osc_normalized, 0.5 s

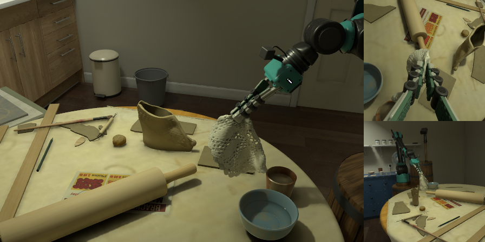R 461 403 960, 28 62 -73, 92 -40 1, 7. Camera -123 908 1366, 75 -44 -49, -50 -87 1

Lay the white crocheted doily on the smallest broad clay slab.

[0.290, -0.118, -0.372, 0.000, 0.000, 0.000, 0.90]
